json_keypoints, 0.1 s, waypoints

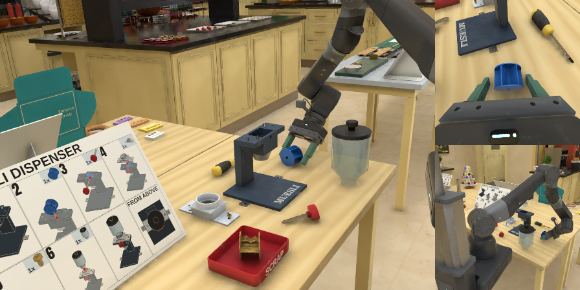R 539 -242 784, 36 61 -71, 87 -50 0, 79. Base. Camera 281 1008 1325, 35 -86 -36, -93 -36 -6
{"arm": {"points": [495.9, -315.8, 868.9, 495.7, -217.6, 784.1, 581.3, -266.9, 784.4]}, "base": [0.0, 0.0, 0.000]}

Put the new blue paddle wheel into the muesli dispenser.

{"arm": {"points": [496.2, -315.3, 903.1, 496.0, -217.1, 818.2, 581.7, -266.4, 818.5]}, "base": [0.3, 0.6, 0.000]}
